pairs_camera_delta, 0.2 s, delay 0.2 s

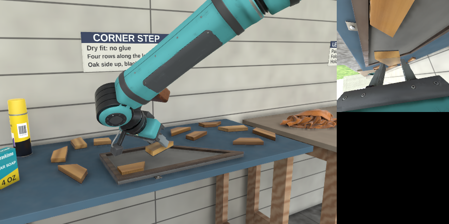R -32 88 809, 43 47 77, -84 -11 53, 42. Camera 325, -1 -98 -20

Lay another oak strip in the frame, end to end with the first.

position x=+4 y=+18 z=-24 rotation rx=-0.1 ry=+28.5 rz=+5.1 grip=-12
